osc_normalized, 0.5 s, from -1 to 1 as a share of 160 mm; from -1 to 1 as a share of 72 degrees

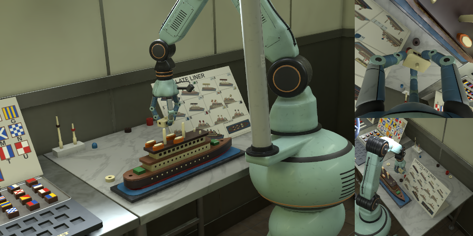R 370 186 978, 0 0 -100, -12 99 0, 38, tips 0 -26 146, 23 14 148, -24 13 148. Base. Camera -776 1048 1430, 75 -59 -30, -63 -77 -6

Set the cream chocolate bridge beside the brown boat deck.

[-0.281, -0.139, 0.082, 0.003, 0.007, 0.600, 0.68, 0.000, 0.000, 0.000, 0.000, 0.000, 0.000, 0.000, 0.000, 0.000, 0.000, 0.000, 0.000]
